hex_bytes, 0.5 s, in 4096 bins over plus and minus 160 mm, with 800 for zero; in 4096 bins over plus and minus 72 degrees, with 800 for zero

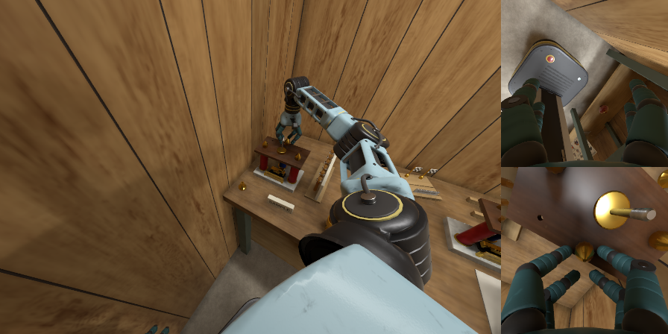R 162 440 616, 0 100 -1, -100 0 -1, 31, tips 19 -23 131, 19 24 131, -19 14 129, -19 -14 129. L -254 665 -57, 21 92 33, 4 -34 94, 112, tips 19 66 131, 19 -66 131, -19 -66 131, -19 66 131. Base. Head -42 45. Camera 1375, 0 71 71, 100 0 0

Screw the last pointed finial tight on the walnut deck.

807849802800801632B8B8008118018007E18008008208058007DC806800800800800800800000800800800800800800800800800800800800800800800800800
